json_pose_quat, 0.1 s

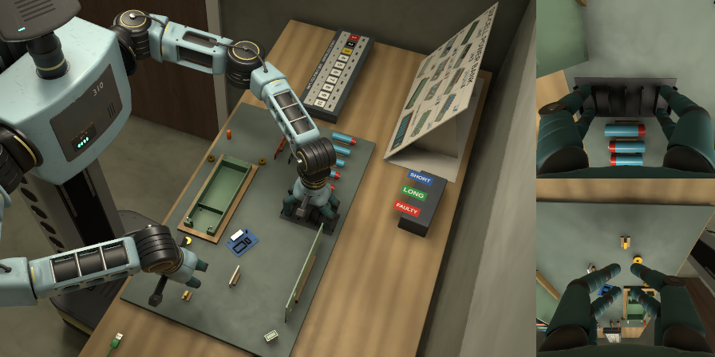R 457 -158 104, -5 31 -95, -99 -14 1, 12, tips 19 -14 131, 19 14 131, -19 14 131, -19 -14 131. L 603 150 31, 0 0 -100, -99 -11 0, 87, tips 19 51 131, 19 -52 131, -19 -52 131, -19 51 131. Base. Camera 890 -574 1199, -29 52 -80, 87 49 0
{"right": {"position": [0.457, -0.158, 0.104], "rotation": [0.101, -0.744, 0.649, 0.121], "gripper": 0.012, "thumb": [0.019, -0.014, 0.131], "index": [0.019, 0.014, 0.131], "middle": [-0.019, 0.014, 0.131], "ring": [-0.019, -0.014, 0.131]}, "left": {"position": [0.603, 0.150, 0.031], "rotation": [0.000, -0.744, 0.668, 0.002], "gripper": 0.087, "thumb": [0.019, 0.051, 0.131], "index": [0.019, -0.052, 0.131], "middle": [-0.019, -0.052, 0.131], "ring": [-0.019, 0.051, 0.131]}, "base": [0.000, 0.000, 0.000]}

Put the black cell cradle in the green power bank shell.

{"right": {"position": [0.458, -0.158, 0.104]}, "left": {"position": [0.598, 0.149, 0.040], "rotation": [0.004, -0.754, 0.656, 0.002], "gripper": 0.072, "thumb": [0.019, 0.041, 0.132], "index": [0.019, -0.034, 0.132], "middle": [-0.019, -0.034, 0.132], "ring": [-0.019, 0.034, 0.132]}}
